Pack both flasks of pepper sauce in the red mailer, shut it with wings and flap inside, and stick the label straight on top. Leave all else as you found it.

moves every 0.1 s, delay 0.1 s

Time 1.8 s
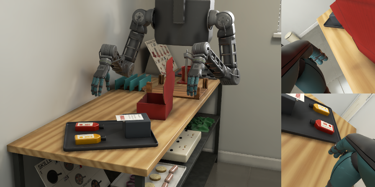C515 R457619717500600499464499407096t515488623i521606624m504606625r487607622e481609820 L571615703501600500535499594096t515512623i521394624m504394625r487393622e635613780

hold
R500498500 L500498500
R500494500e500494500 L500494500e500494500
R500488500e500488500 L500488500e500488500
R500483500e500481501 L500483500e501481501
R500479500e500479500 L500479500e500479500
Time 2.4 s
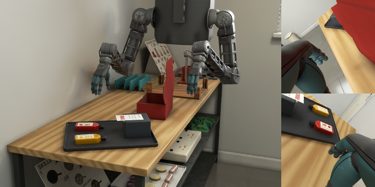C515 R457615717500600499464499407096t515488623i521606624m504606625r487607622e481605820 L571612703501600500535500594096t515512623i521394624m504394625r487393622e635609780

R500473500e499477498 L500473500e498477498
R500473500e499477498 L500473500e498478498
R500474500e499477499 L500475500e499478498
R500479500e500478500 L500479500e500478500
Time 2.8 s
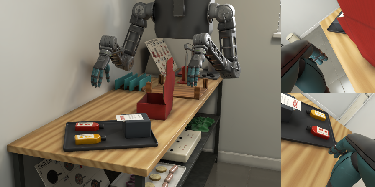C515 R457605717500600499464499407096t515488623i521606624m504606625r487607622e480595820 L571601703501600500535499594096t515512623i521394624m504394625r487393622e634600779

R500479500e500478500 L500479500e500478500
R500479500e500478500 L500478500e500478500
R500477500e500478500 L500477500e500478499
R500478500e500478500 L500478500e500478500
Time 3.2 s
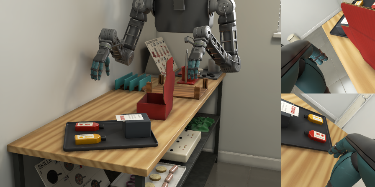C515 R457595717500600499464500407096t515488623i521606624m504606625r487607622e480586820 L571591703501600500535499594096t515512623i521394624m504394625r487393622e634591779

R500478500e500478500 L500479500e500478500
R500479500e500478500 L500479500e500478500
R500478500e500478500 L500478500e500478500
R500479500e500478500 L500478500e500478500
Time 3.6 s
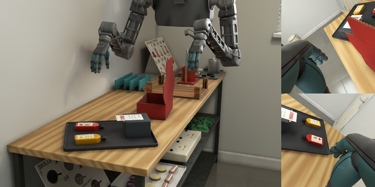C515 R457587717500600499464500407096t515488623i521606624m504606625r487607622e480578820 L571583703501600500535499594096t515512623i521394624m504394625r487393622e635582779

R500479500e501478500 L500479500e500478501
R500479500e500478500 L500479500e500478500
R500478500e500478500 L500478500e500478500
R500478500e500478500 L500478500e500478500
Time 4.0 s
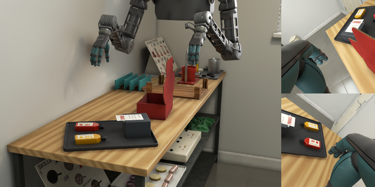C515 R457578717500600499464500407096t515488623i521606624m504606625r487607622e480569820 L571574703501600500535499594096t515512623i521394624m504394625r487393622e635573779

R500480500e501478501 L500480500e501478501
R500485500e502479502 L500485500e502478504
R500491500e501485502 L500490500e502484503
R500496500
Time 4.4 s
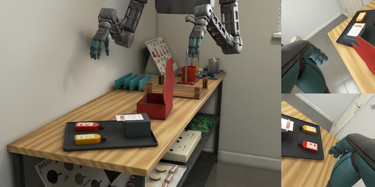C515 R457571717500600499464499407096t515488623i521606624m504606625r487607622e481560820 L571567703501600500535500594096t515512623i521394624m504394625r487393622e635565780

hold
hold
hold
hold
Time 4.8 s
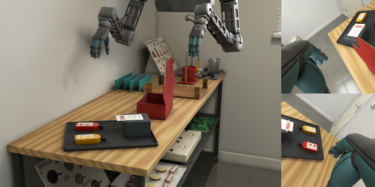C515 R457570717500600499464499407096t515488623i521606624m504606625r487607622e481560820 L571567703501600500535499594096t515512623i521394624m504394625r487393622e635564780

hold
B503500505
B509500513
B516500522
R500499499 B522500531
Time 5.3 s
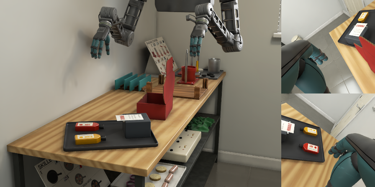C515 R459570711500600499467499406096t515488623i521606624m504606625r487607622e480560815 L574567701501600500532499595096t515512623i521394624m504394625r487393622e635564779

B528499539
B534498548
B541496555
B547494562
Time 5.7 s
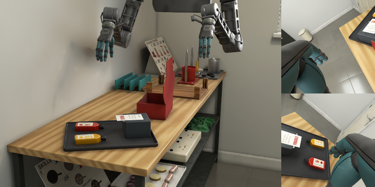C515 R469570685500600499480500402096t515488623i521606624m504606625r487607622e476560791 L584567690501600500520500598096t515512623i521394624m504394625r487393622e635564776

B552492568
B556489574
B560484579
B564479582
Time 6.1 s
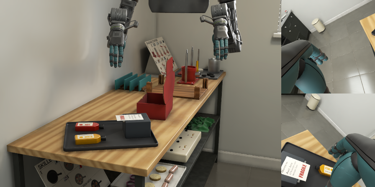C515 R487570647500600500500500400096t515488623i521606624m504606625r487607622e472560752 L598567675500600500499500600096t515512623i521394624m504394625r487393622e631564770

B566475585
B566471587
B565466588
B563462588
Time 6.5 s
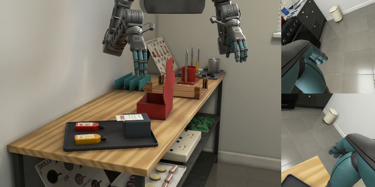C515 R514570602500600500527500404096t515488623i521606624m504606625r487607622e471560705 L614567660500600501472500596096t515512623i521394624m504394625r487393622e621564761

B559458588
B555456586
B550455583
B545454580
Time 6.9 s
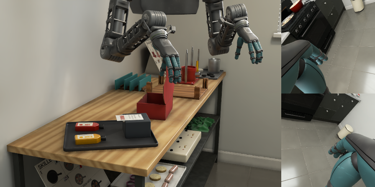C515 R537570576500600500547500412096t515488623i521606624m504606625r487607622e475560662 L623566653500600501452500588096t515512623i521394624m504394625r487393622e607564752

B539455575
B533457570
B528460563
B523464557
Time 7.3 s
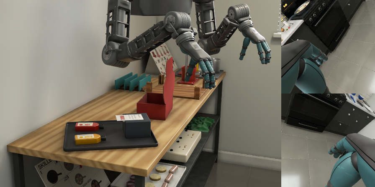C515 R560570558500600500564500423096t515488623i521606624m504606625r487607622e481560630 L628567651500600501436500577096t515512623i521394624m504394625r487393622e592564745

B518469549
B513474542
B510479533
B507484525
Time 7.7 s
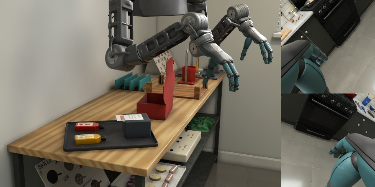C515 R573570552500600500573500431096t515488623i521606624m504606625r487607622e487560613 L629567652500600501427499568096t515512623i521394624m504394625r487393622e583564741

B504490515
B501496507
hold
hold
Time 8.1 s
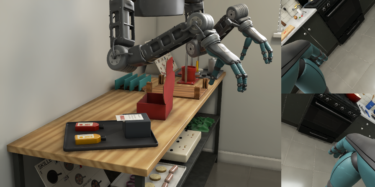C515 R576570551501600500575500434096t515488623i521606624m504606625r487607622e488560610 L629567653500600501425499566096t515512623i521394624m504394625r487393622e580564740

hold
hold
hold
hold
Re488494486
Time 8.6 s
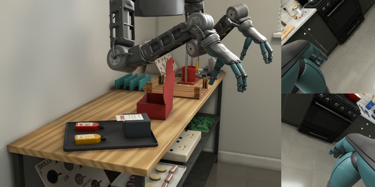C515 R576570551501600500575499433096t515488623i521606624m504606625r487607622e488560610 L629566653500600501425499566096t515512623i521394624m504394625r487393622e580564740

Re476487471
Re471480463
Re473477464
Re475475465
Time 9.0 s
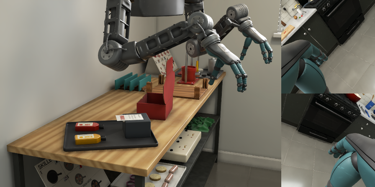C515 R576570551500600500575500433096t515488623i521606624m504606625r487607622e478553597 L629566653500600501425499566096t515512623i521394624m504394625r487393622e580564740

Re478473465
Re481470467
Re484468469
Re486467471
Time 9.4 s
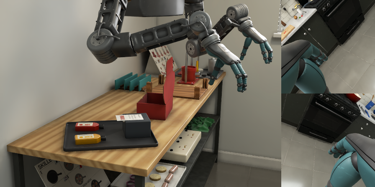C515 R576570551500600500575500433096t515488623i521606624m504606625r487607622e470542584 L629566653500600501425500566096t515512623i521394624m504394625r487393622e580564740

Re489467473
Re492468476
Re494469479
Re496469481
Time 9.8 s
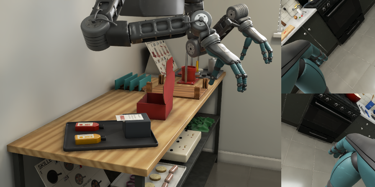C515 R576570551500600500575500433096t515488623i521606624m504606625r487607622e467529574 L629566653500600501425499566096t515512623i521394624m504394625r487393622e580565740

Re497470483
R500500499e499471484
Re500473486
R500499499e501474488
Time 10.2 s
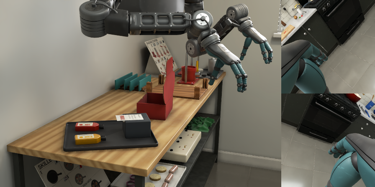C515 R576570551500600500574500433096t515488623i521606624m504606625r487607622e466517567 L629567653500600501425499566096t515512623i521394624m504394625r487393622e580565740

Re501476490
Re502477491
Re502479492
Re504478492
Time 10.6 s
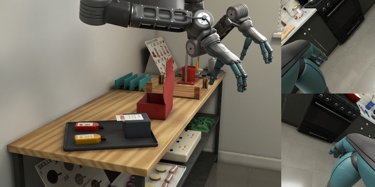C515 R576570551501600500574500433096t515488623i521606624m504606625r487607622e467508563 L629566653500600501425499566096t515512623i521394624m504394625r487393622e580564740

Re504479493
Re504480494
Re506479494
R500500500e505481495
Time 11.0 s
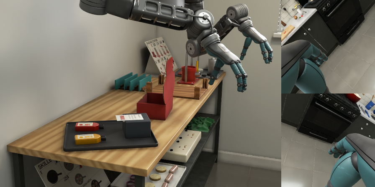C515 R576570551501600500574500433096t515488623i521606624m504606625r487607622e469499561 L629567653500600501425499566096t515512623i521394624m504394625r487393622e580564740

Re502487497
hold
hold
hold
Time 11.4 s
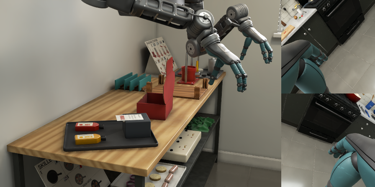C515 R576570551501600500574500433096t515488623i521606624m504606625r487607622e470496560 L629566653500600501425499566096t515512623i521394624m504394625r487393622e580564740

R490504509499493500500t500508501i500493501m500492500r500492500
R478509519499485500500t500512501i500488501m500488500r500488500
R463515530500478501500t500513501i500486501m500488500r500488500
R456517537500474501500t500505500i500496500m500495500r500495500
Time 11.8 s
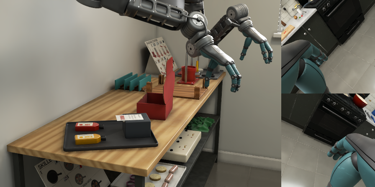C515 R568573557500600499585500447080t515499624i521594626m504595625r488596622e462495562 L629567653500600501425499566096t515512623i521394624m504394625r487393622e580564740

R452518541500473501500t500504500i500497500m500495500r500495500
R450518542500474501500t500507500i500497500m500498500
R449518542500476500500t500502500i500498500m500497500
R448518542501476500500t500508500i500497500m500498500
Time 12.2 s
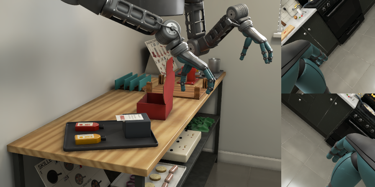C515 R548581574500600498598500481071t515505624i521590626m504592625r488591622e444492570 L629566653500600501425499566096t515512623i521394624m504394625r487393622e580564740

R449518541501477501500t500498500i500501500m500499500
R449517540500477501500
R449518541500477501500i500501500
R448518541500478501500
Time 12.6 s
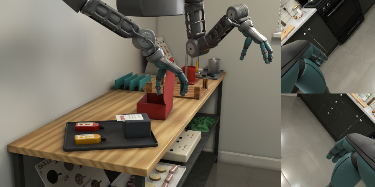C515 R527588591499600498599501514071t515504624i521591626m504590625r488591622e432486579 L629566653500600501425499566096t515512623i521394624m504394625r487393622e580564740

R448518540500478501500e485486515
R448518540500478501500e488485512
R448518539500477501500e493487508
R448518539500477501500e499490503
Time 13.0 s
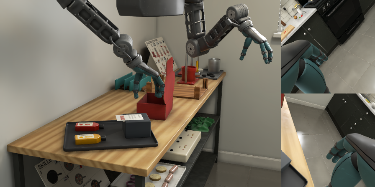C515 R506595607499600498590502543072t515504624i521590626m504590625r488591622e427480584 L629567653500600501425499566096t515512623i521394624m504394625r487393622e580565740

R448519539499477501500
R447519539499477501500
R447520538500476501500
R447520537500475500500
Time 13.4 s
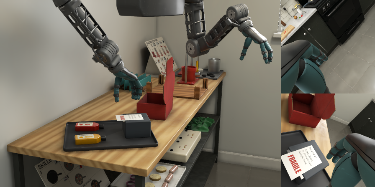C515 R485603623499600497572503569072t515504624i521590626m504590625r488591622e428479583 L629567653500600501425499566096t515512623i521394624m504394625r487393622e580564740

R447520537500474500500
R447521536500473501500
R449521533500472501500
R452522530500473501500
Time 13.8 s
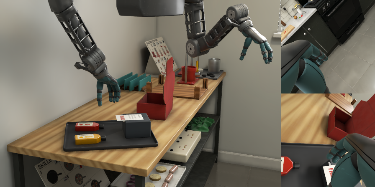C515 R464612637500600496542504591072t515504624i521590626m504590625r488591622e430485580 L629566653500600501425499566096t515512623i521394624m504394625r487393622e580564740

R455522528500472501500
R459523525500471501500
R468520518499474500500
R477516512499480500500
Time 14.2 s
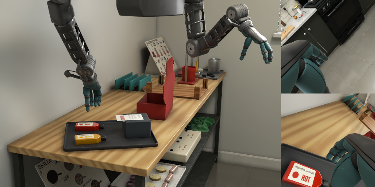C515 R447621647501600495505505600072t515504624i521590626m504590625r488591622e434497578 L629566653500600501425499566096t515512623i521394624m504394625r487393622e580564740

R488509506500488500500
R496504502
hold
hold
